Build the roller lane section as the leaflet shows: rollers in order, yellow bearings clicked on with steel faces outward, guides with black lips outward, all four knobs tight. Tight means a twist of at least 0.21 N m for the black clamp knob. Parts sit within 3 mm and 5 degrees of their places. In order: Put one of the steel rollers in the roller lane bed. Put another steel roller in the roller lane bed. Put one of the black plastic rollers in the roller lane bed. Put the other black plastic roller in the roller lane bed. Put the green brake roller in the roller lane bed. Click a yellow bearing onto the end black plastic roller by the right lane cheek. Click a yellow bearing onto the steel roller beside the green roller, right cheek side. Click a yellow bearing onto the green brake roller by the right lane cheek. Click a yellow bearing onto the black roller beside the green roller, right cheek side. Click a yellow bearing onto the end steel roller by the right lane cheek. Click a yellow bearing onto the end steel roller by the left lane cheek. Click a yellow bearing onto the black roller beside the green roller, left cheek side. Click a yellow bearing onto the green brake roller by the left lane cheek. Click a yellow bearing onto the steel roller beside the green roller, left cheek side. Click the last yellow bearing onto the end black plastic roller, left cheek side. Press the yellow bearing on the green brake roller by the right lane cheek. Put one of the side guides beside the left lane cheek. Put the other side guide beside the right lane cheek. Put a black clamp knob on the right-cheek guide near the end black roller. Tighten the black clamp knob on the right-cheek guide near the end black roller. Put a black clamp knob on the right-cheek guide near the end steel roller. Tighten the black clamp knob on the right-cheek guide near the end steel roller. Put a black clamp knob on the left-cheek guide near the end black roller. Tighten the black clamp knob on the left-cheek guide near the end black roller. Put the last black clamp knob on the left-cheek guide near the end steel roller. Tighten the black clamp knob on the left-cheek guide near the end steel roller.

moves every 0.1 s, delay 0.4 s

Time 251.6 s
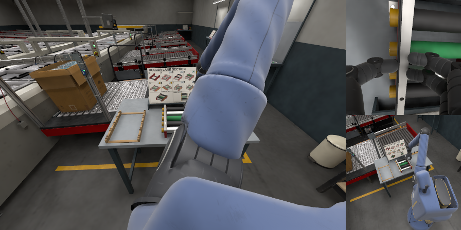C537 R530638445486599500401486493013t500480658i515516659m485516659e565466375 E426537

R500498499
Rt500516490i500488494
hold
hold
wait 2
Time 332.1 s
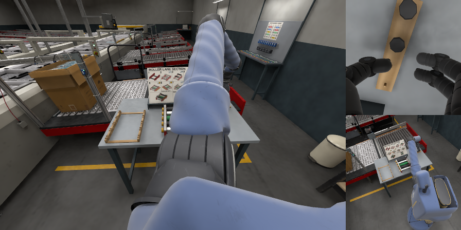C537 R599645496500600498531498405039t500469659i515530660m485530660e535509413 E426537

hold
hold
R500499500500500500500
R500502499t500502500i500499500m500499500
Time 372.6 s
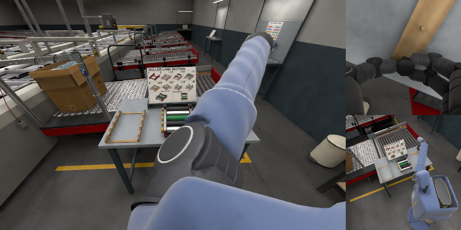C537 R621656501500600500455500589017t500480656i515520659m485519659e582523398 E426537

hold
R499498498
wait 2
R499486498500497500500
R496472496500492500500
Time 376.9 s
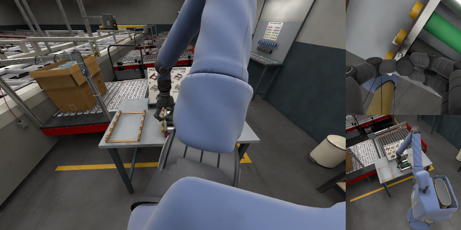C537 R482633416500600500584500555017t500479657i515519659m485519659e538458380 E426537

R500499499
hold
R501499499
R501500500500496500500
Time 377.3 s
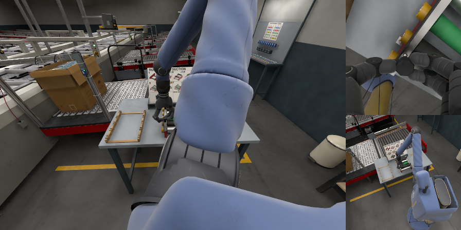C537 R481634415500600500582500557017t500479657i515519659m485519659e539459381 E426537

R501501499500490500500
R500502499500486500500e501508506
R500501498500485500500e512513508
R501501498500485500500e514514509
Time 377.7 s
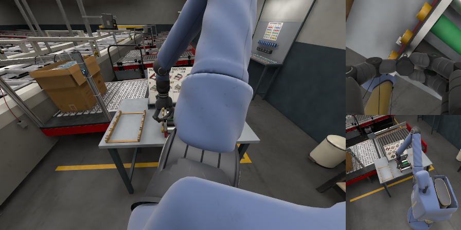C537 R481634415500600500582500557017t500479657i515519659m485519659e538459381 E426537

R502500498501485500500
R501500499501484500500
R500500498500484500500
R500501498500487500500
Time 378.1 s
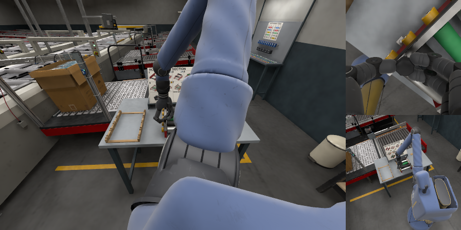C537 R481635415500600500570500571017t500479657i515519659m485519659e540461382 E426537

R501503499500490500500
R501504499500492500500
R501504499500493500500
R500503499500494501500
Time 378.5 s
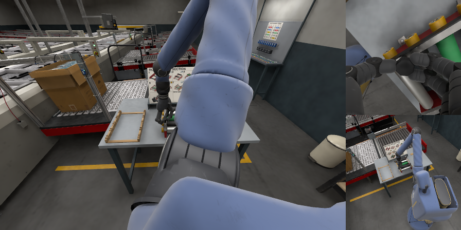C537 R481636415501600500552500586017t500479657i515519659m485519659e540462383 E426537

R500501499
R500499499500499500500
hold
hold
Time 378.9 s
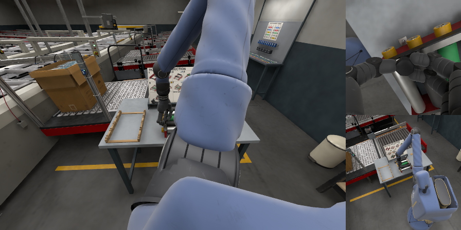C537 R481637415501600500541500591017t500479657i515519659m485519659e539462384 E426537

R499500499501520500500
R499500499501541500500
R499500499500550500500
R499500500500551499500
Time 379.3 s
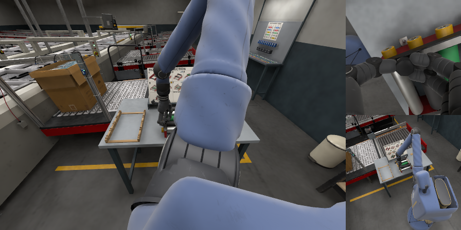C537 R481638415500600500537500593017t500479657i515519658m485519659e539463385 E426537

R499500499500550499500
R499500499500550499500
R500500499500550499500e508511506
R500500499500551499500
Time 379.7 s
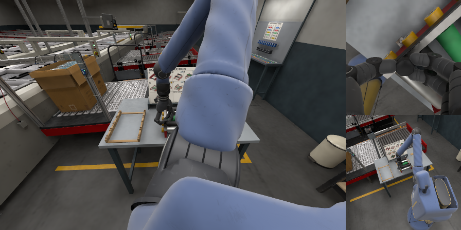C537 R481638416500600500576500565017t500479657i515519658m485519659e543465386 E426537

R500500499501551499500
R500500499501550499500
R500500498500550500500
R500500498500551500500
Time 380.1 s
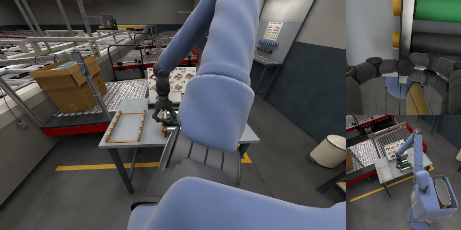C537 R481638416500600500600500498017t500479657i515519658m485519659e548469387 E426537

R500500498500551499500e506511507
R500500497500550499500
R500500497500551499500
R500500497500551499500
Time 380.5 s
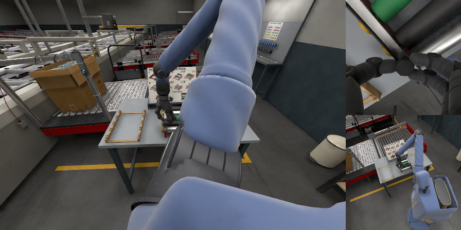C537 R481638416500600500572500431017t500479657i515519658m485519659e553473388 E426537

R500500497500550499500
R499500497500549500500
R499500496500548500500
R499500496499549499500
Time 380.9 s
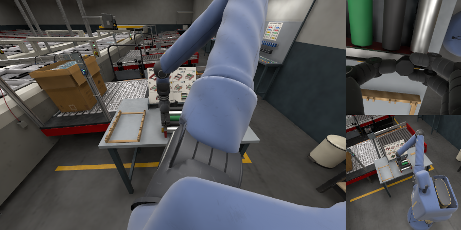C537 R481638416500600500506500400017t500479657i515519658m485518659e557477389 E426537

R499500497499549499500
R498500497500548499500i500488493m500488494
R498500496500548500500
R498500496500548500500e504510504
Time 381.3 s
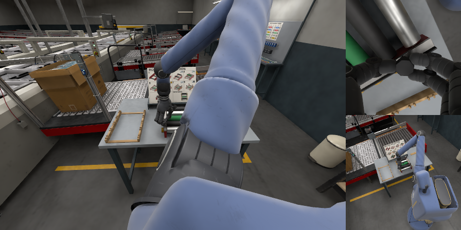C537 R482638416500600500438500421017t500479657i515519658m485518659e561481390 E426537

R498500497500548499500
R497500497500548499500
R497500497500548500500
R497500497501547500500
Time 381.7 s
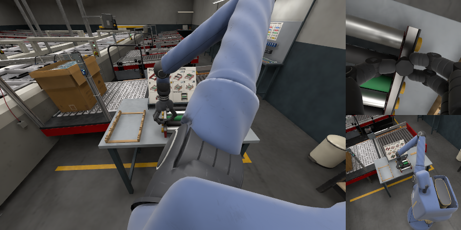C537 R482638416500600500402500482017t500478657i515519658m485518658e564485391 E426537

R497500497500546499500t500513494i500490495m500490495
R497499497500535499500t500505498i500496498m500496498
R497497497500519500500t500499500i500501500m500501500
R497497498500503500500t500498500i500502500m500502500
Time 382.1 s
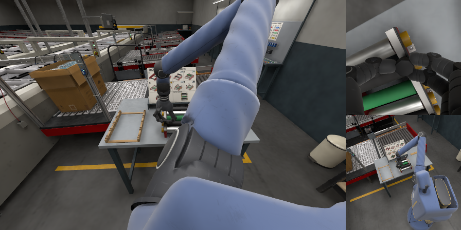C537 R482638416500600500409500542017t500478657i515518658m485518658e567488392 E426537

R498497498500489500500t500497500i500503500m500503500
R498498498500473500500t500496500i500504500m500503500
R499498498500459501500t500495500i500505500m500506500
R500498499500452501500t500495501i500505501m500506501
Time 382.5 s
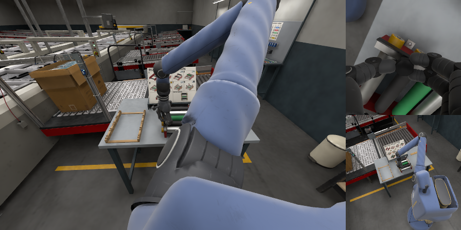C537 R482638415500600500448500585019t500477658i515519659m485519659e568490392 E426537

R501498499500451501500t500497501
R501498500500452501500t500500501m500502501
R501499500500452501500t500501500
R501499499500452500500
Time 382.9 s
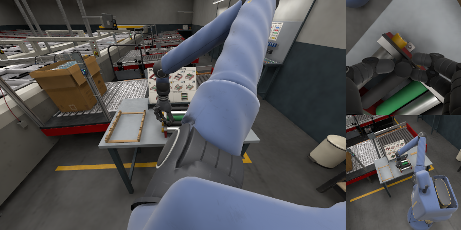C537 R481638415500600500427500569026t500474658i515523659m485523659e567489392 E426537

R501498499500452500500
R500498499500452501500
R500499499500452501500e491492499
R501499499500453501500
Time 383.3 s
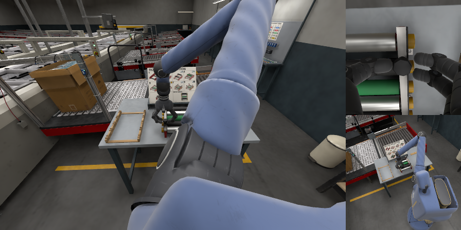C537 R481638416500600499400500494034t500471659i515526660m485528660e565485391 E426537

R500498499500452501500
R500498499500452501500
R500499499500452501500
R500498499500452501500
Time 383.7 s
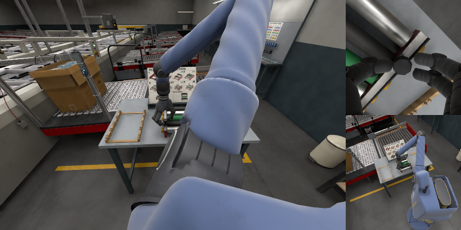C537 R481638416500600499429500429033t500471659i515526660m485527660e561481390 E426537

R500498499500452501500
R500498499500452501500
R500498499500453501500e488492500
R500498498500452501500
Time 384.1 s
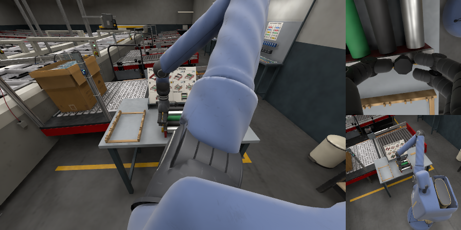C537 R481638416500600499493499400033t500471659i515526660m485527660e558478389 E426537

R501499498501452501500
R501499498501453501500
R501498499500452501500
R500498498500452501500
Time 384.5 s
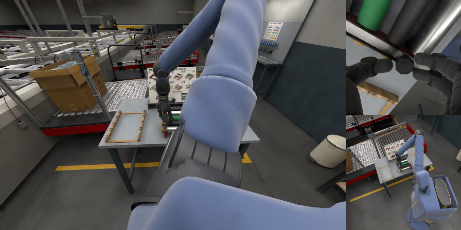C537 R481638416500600499560499420033t500471659i515526660m485527660e553474388 E426537

R501498498500452500500
R501498498500452500500
R501498499500452501500e488494498
R501499499500453501500
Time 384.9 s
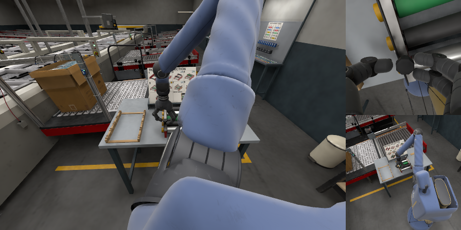C537 R481638416500600500598500480033t500471659i515527660m485527660e549470387 E426537

R501499498500452501500
R501498498500456501500t500505500i500496501m500495500
R502498499500469500500t500504500i500497501m500496500
R501498499500484500500t500505498i500496499m500496498
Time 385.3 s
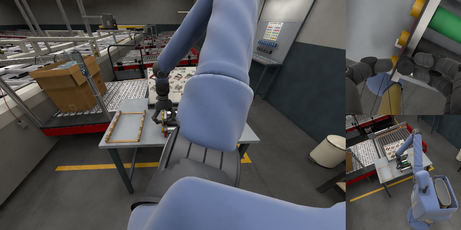C537 R481638416501600500587499550033t500471659i515527660m485527660e544466386 E426537

R500498499500494500500t500502500i500496500m500496500
Rt500503500i500495500m500495500
R501499499t500499501m500501501
Rt500499500i500499500m500499500
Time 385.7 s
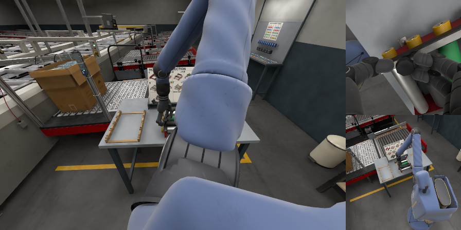C537 R481638415501600500542499591028t500474659i515524660m485525660e540463384 E426537

R501499498500504500500t500507496i500494497m500494497
R500499498500522500500t500514492i500490494m500488494
R500499498500540500500t500512494i500491495m500490495
R500498499501549500500t500512494i500490495m500489495e511510505
